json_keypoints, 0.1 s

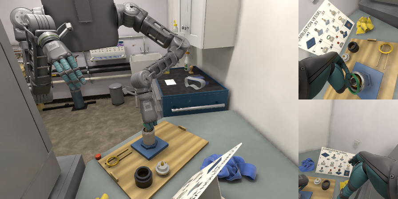R 467 -90 433, 12 31 -94, 99 3 14, 96, tips 15 -12 123, 21 106 124, 4 106 125, -13 107 122. L 440 144 145, -25 17 -95, -94 20 28, 0, tips 17 -40 107, 19 -50 108, 7 -45 63, -10 -43 56. Base. Camera 1035 -87 589, -84 34 -43, 41 91 -7
{"right": {"points": [451.7, -127.0, 546.0, 409.2, -91.7, 424.7, 524.0, -88.5, 440.9], "thumb": [15.0, -12.1, 123.1], "index": [21.1, 105.7, 124.2], "middle": [4.0, 106.3, 125.3], "ring": [-12.5, 106.7, 121.6]}, "left": {"points": [470.1, 124.6, 259.2, 430.8, 146.5, 147.6, 449.5, 142.4, 141.9], "thumb": [17.5, -40.4, 106.7], "index": [19.2, -50.4, 108.1], "middle": [6.5, -44.9, 63.1], "ring": [-9.9, -43.1, 55.5]}, "base": [0.0, 0.0, 0.000]}

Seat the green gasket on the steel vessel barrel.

{"right": {"points": [451.6, -127.1, 546.0, 409.2, -91.8, 424.6, 524.0, -88.6, 440.8], "thumb": [14.9, -12.0, 123.1], "index": [21.1, 105.6, 124.3], "ring": [-12.6, 106.7, 121.6]}, "left": {"points": [470.2, 124.5, 259.1, 430.8, 146.4, 147.4, 449.7, 142.3, 141.8], "thumb": [19.6, -56.2, 96.6], "index": [23.1, -36.0, 97.4], "middle": [6.5, -44.9, 63.0], "ring": [-9.9, -43.2, 55.4]}}
